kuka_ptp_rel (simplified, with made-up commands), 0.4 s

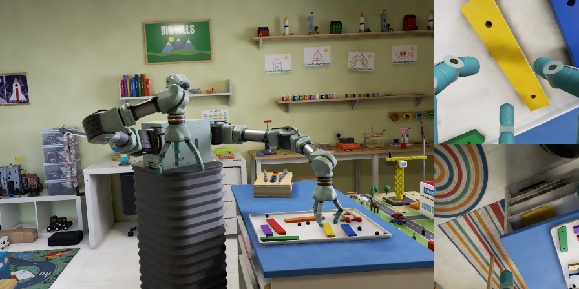R joints 111 51 -84 106 -122 136 97, 443 -276 331, 0 0 -100, 0 100 0, 142, tips 0 -82 147, 71 41 147, -71 41 147. L joints 88 29 -110 55 -103 85 45, 632 284 48, 0 0 -100, 71 71 0, 62, tips 0 39 147, 34 -19 147, -34 -19 146. Torso joints 363. Base. Camera 1598 -1043 557, -77 63 -11, 63 77 -5

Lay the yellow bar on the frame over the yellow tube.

L: PTP_REL {A1 -0.98, A2 -0.56, A3 0.17, A4 -1.17, A5 0.09, A6 -0.66, A7 -0.24}
L: GRIP(62.1)
